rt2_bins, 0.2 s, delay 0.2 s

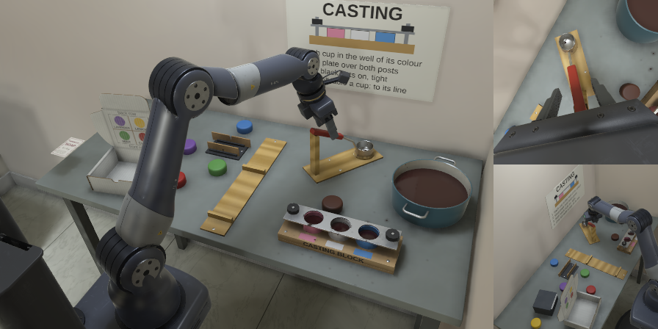R 609 -249 147, 26 -21 -94, -67 -75 -1, 60. Base. Camera -336 -528 824, 68 39 -62, 42 -90 -10

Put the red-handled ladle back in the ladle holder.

0 127 128 143 128 128 128 0 128 128 128
